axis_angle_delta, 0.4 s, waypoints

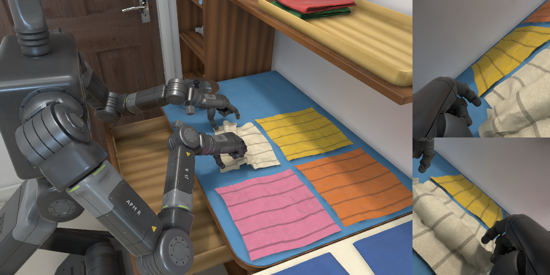R 476 -62 791, 37 5 -93, 92 12 38, 49, tips 15 3 124, 15 90 125, 6 44 75, -10 40 66, -22 39 59. L 532 127 791, 37 -5 -93, -92 13 -38, 48, tips 16 -4 124, 15 -90 125, 6 -43 74, -10 -40 66, -21 -39 59. Base. Camera 150 -773 1470, 25 75 -61, 94 -34 -3

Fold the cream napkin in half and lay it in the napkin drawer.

right position: -0.5 -0.3 -0.2; rotation: -0.55 0.58 -0.60 0.1; gripper: 4.8; thumb: 0.0 0.1 0.0; index: 0.0 0.1 0.0; middle: 0.0 0.0 0.0; ring: 0.0 -0.1 0.0; little: 0.1 0.0 0.0
left position: -0.8 -0.2 -0.1; rotation: 0.37 0.93 -0.09 0.1; gripper: 4.8; thumb: -0.1 0.1 0.0; index: 0.1 0.0 0.0; middle: 0.1 0.0 0.0; ring: 0.0 -0.1 0.0; little: 0.0 0.0 0.0
base: 0.0 0.0 0.0
